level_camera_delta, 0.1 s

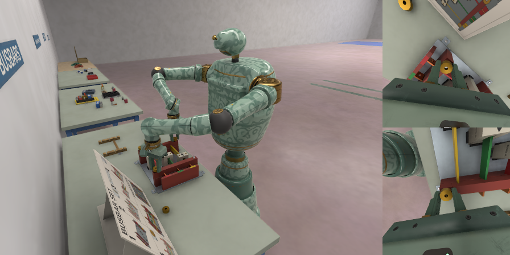R -109 580 1076, 0 100 0, -82 0 -58, 28. L -175 580 789, 0 100 0, -86 0 51, 27. Base. Camera 1532, -1 43 90, 100 2 0

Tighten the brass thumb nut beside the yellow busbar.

R500500501500552500490 L501500501500552500492
